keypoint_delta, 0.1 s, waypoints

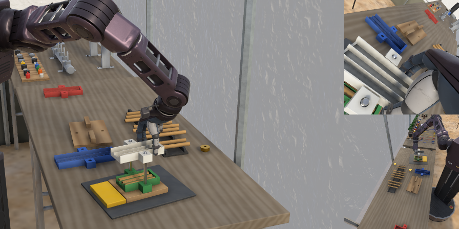R -49 555 1242, -3 100 -2, -52 0 86, 52, tips 12 6 105, 20 71 105, 5 71 105, -9 36 47, -18 35 43. Base. Camera 676, 1 35 94, 100 -2 0

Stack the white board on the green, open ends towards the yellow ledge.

R499506498494501515509501491t503531494i499483498m500484496r500500500l501499501 B500500500
